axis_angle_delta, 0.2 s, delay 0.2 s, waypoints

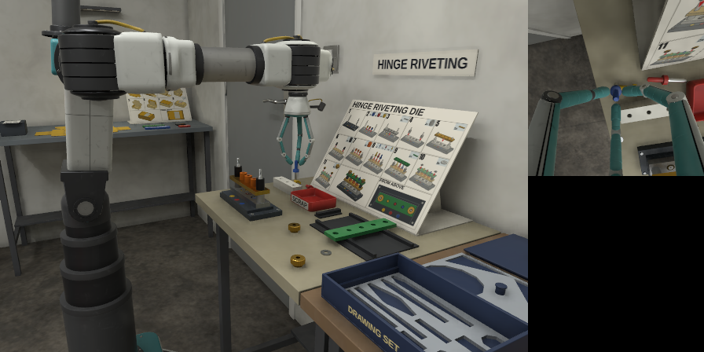R 621 111 74, 0 0 -100, -63 -78 0, 22, tips 0 -17 200, 15 8 200, -15 9 199. Base. Camera 28 -931 356, 40 88 -27, 91 -42 0

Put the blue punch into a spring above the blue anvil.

position: 0.0 0.1 -1.3; rotation: -0.74 -0.28 -0.61 0.2; gripper: 1.2; thumb: 0.0 0.5 0.0; index: -0.5 -0.2 0.0; middle: 0.4 -0.2 0.0
base: 0.0 0.0 0.0
